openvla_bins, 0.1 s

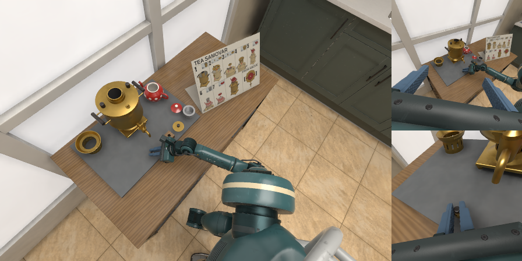R -209 106 953, -86 18 48, 4 -91 41, 12. L -193 286 295, -19 -60 77, 97 -2 22, 110. Base. Camera 971, 8 -40 -91

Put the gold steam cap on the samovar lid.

129 124 121 128 128 128 14 128 128 128 128 128 128 255 128 128 128
